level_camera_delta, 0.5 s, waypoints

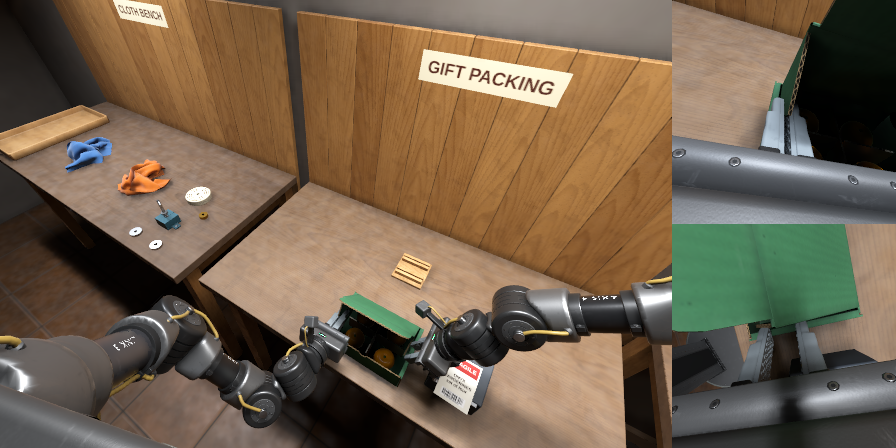R 181 709 287, -35 91 24, 56 0 83, 26. L 19 727 395, 50 26 82, 86 -2 -52, 3. Base. Head 15 45. Camera 821, 0 71 71, 100 0 0

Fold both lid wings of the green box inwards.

R501457490500497500503 L498511498510501496501 B500500500 E500501
